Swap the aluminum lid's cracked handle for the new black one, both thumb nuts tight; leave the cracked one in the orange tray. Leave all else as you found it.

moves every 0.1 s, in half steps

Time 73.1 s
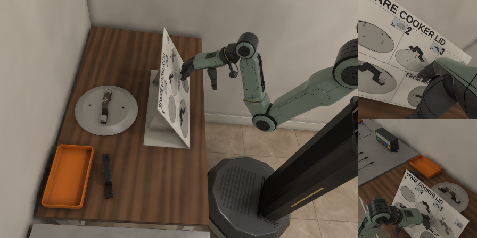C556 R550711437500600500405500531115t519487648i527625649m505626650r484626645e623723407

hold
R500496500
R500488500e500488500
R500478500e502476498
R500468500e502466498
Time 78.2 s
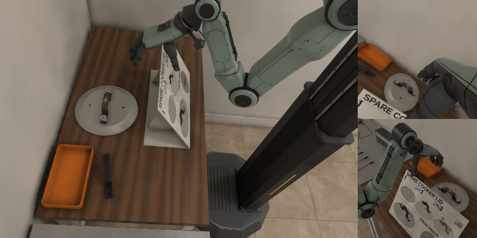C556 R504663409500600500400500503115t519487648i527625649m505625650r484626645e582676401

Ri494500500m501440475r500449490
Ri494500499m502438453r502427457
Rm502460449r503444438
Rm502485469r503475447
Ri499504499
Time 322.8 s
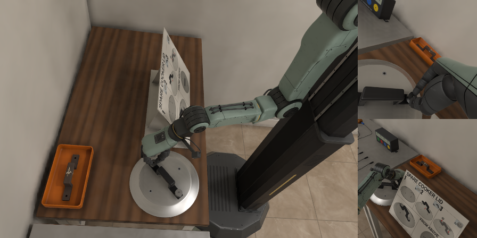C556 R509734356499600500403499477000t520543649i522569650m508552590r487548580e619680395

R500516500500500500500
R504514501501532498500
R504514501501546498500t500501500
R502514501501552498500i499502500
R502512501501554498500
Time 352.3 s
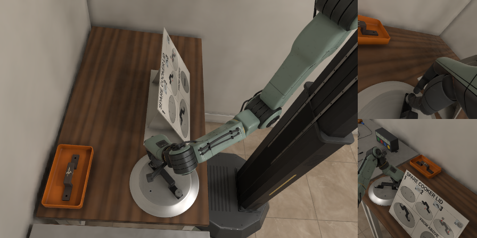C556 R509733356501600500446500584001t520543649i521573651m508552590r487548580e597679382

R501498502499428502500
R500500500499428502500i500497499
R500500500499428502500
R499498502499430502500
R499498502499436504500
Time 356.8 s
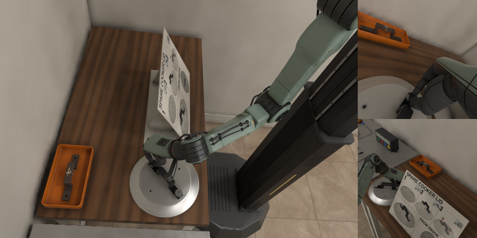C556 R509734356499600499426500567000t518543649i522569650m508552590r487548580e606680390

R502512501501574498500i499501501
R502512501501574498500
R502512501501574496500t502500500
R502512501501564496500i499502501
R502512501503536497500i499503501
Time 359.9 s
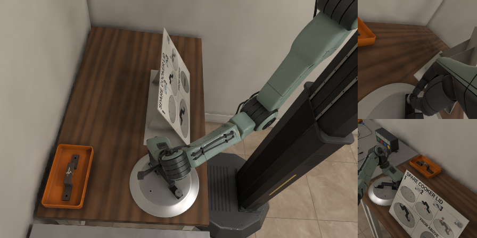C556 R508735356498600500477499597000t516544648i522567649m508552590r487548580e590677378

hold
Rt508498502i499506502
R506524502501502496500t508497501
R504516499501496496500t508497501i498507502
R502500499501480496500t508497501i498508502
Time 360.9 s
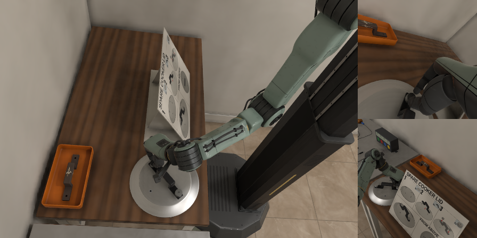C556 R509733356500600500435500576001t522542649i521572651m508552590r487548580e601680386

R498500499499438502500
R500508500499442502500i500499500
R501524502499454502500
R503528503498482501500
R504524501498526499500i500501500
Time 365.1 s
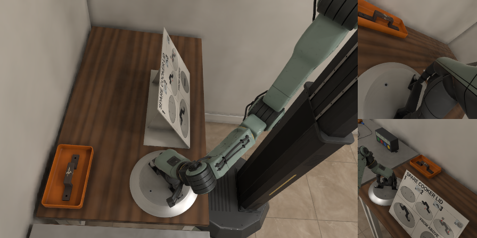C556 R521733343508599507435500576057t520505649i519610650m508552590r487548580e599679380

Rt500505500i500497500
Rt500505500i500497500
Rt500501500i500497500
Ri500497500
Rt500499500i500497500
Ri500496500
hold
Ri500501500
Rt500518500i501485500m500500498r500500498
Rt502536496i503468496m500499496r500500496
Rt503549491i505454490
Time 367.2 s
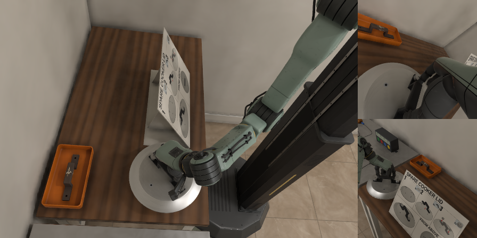C556 R520717343508599507435500576048t520510649i520602650m508553577r487550568e598678379

Rm500501498r499501499
hold
R490492499500502500500
R468492497499508502500
R441492496499514502500
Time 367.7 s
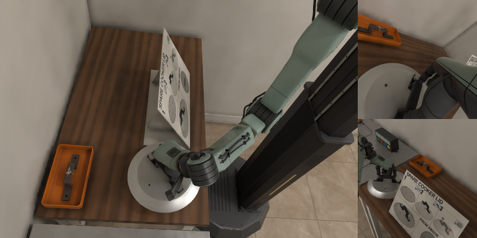C556 R517717342508599507437500578048t520510649i520602650m508554575r486551567e595678377

R422494495499518502500
R414494497499520502500
R412494505499522502500
R413492514499526502500
R416490527499532502500
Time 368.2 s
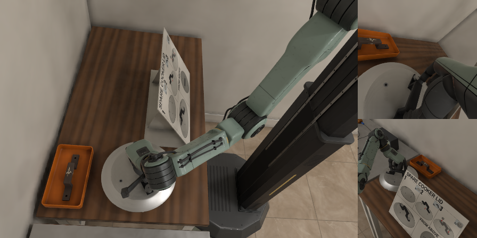C556 R494718343509599505454500589048t520510649i520602650m508554575r486551567e576670366

R419490538499536502500
R425490548499538502500
R433490556499536502500
R440490567499534502500
R451490572499530502500
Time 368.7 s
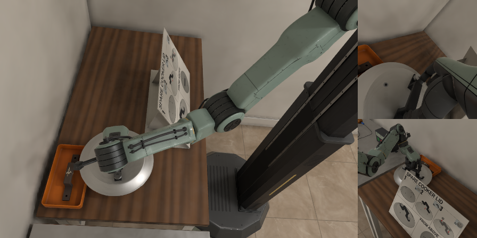C556 R474718357510599501487500599048t520510649i521602650m508554575r486551567e554658364

R462490579499522502500
R473490584499514502500
R478490587501508502500
R480492588501504502500
R481492586
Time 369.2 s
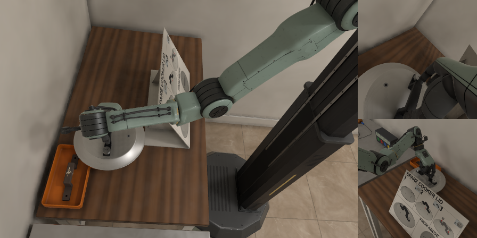C556 R466718380509600500501500600048t520510649i520602650m508554575r486551567e547655374

R479492585499502502500
R479492585
R481492586
R480492588
R479490583
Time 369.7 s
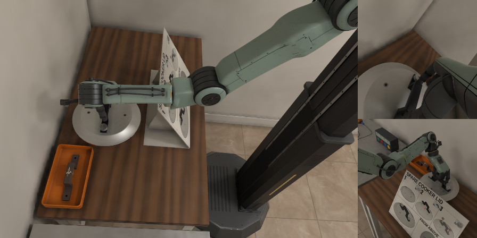C556 R460718402509600499502501600048t520510649i521602650m508554575r486551567e544654384

R483490578t504547489
R484490566501500502500
R488492553
R492492537
hold
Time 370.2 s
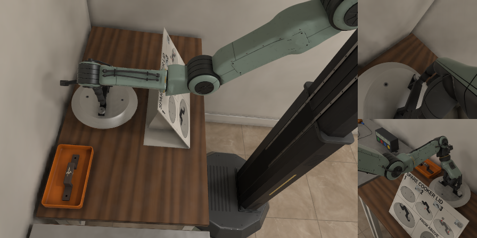C556 R456718421509600499502501600048t520510649i520602650m508554575r486551567e540652392

R499490502
hold
hold
hold
hold
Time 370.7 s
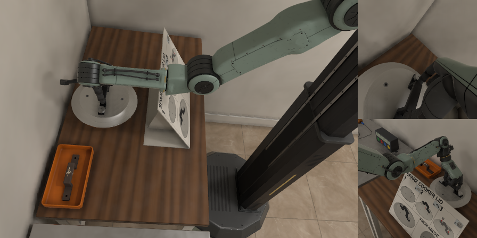C556 R455718421508600500502500600048t520510649i520602650m508554575r486551567e540652392

R502490501
hold
hold
hold
R502516499
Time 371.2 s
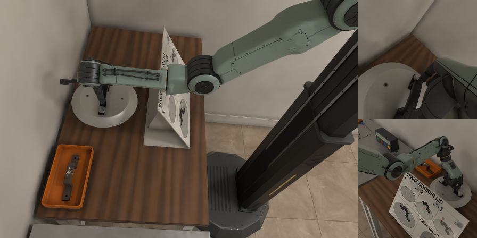C556 R456717421508600500502500600048t520510649i520602650m508554575r486551567e540652392

R502540499501500498500
R502552499
R498546499
R502538501
R500522500
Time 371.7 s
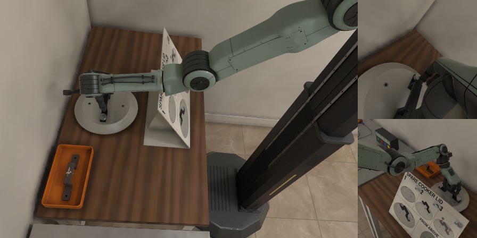C556 R456731421510600500502500600048t520510649i520602650m508554575r486551567e536647392

R502508499
hold
hold
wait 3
R500494500
hold
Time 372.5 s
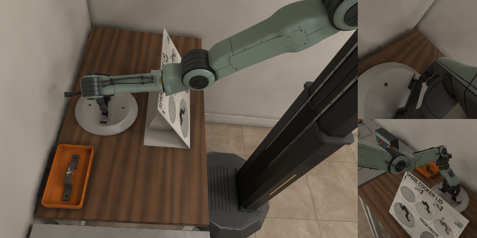C556 R456733421509600500502500600048t520510649i520602650m508554575r486551567e535646392

R500496500
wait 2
R500500500t502525498i502475498
Rt500501500i500499500
Rt500499500i500501500
hold
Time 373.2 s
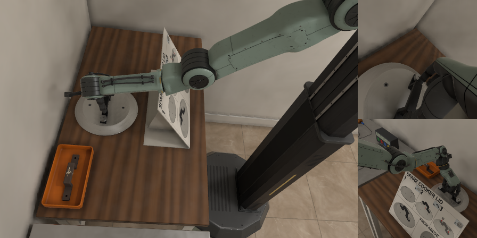C556 R456733421509600500502500600051t520508649i520603650m508554575r486551567e535646392

Rt501500500i501500500
Ri500501500
Rt500496499i500504500m500500501r500500501
Rt500492499i500509500m500499506r500498505
Rt499490500i499511500m500498509r501497508
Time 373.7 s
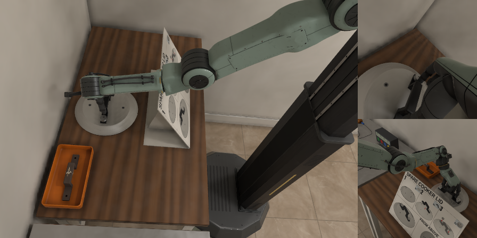C556 R456733421509600500502500600061t520502648i520611650m508553579r486550570e535646392

Rt499495500i499506499m500498509r501497508
Rt499500501m500500507r501499507
Rt500502500i500498500m500501505r500500504
Ri500498500
Ri500497500m500500502r500500501
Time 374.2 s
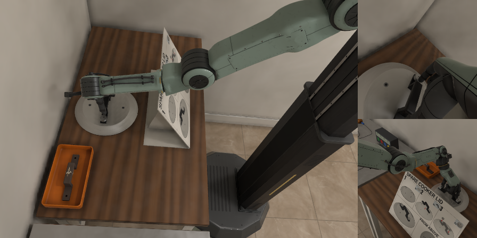C556 R456733421509600500502500600064t519500649i519614650m508552588r487548579e535646392

R500486500m500500501r500500501
R500460500
R502442499
R511436499499500502500
R517434498
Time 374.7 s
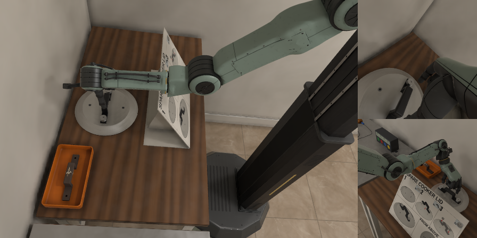C556 R456722421508600500502500600063t519500648i519611650m508552589r487548580e541652392

R519432497501500502500
R522426496501500504500
R526428495
R522438494499500502500
R514458495
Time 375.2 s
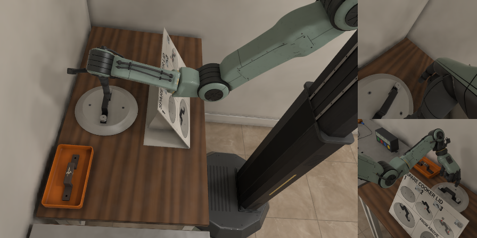C556 R462703420504600500502500600063t519500648i519611650m508552589r487548580e549659391

R506482500
hold
hold
hold
hold
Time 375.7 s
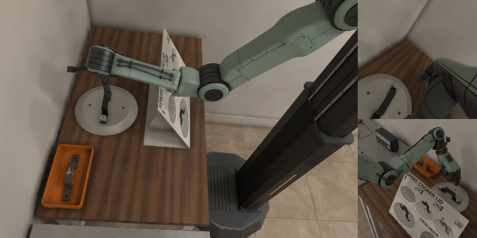C556 R463701420504600500502500600063t519500648i519611650m508552589r487548580e549659391

hold
hold
hold
hold
hold
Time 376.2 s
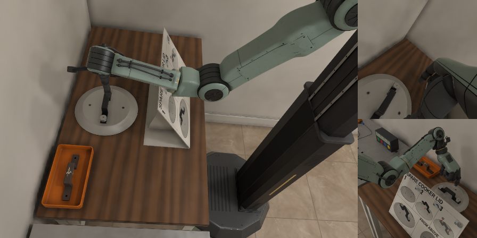C556 R463701420505600500502500600063t519500648i519611650m508552589r487548580e549659391

hold
hold
hold
hold
hold
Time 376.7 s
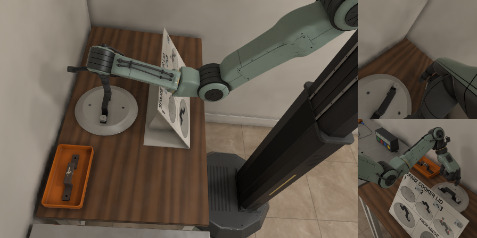C556 R463701420504600500502500600063t519500648i519611650m508552589r487548580e549659391

done
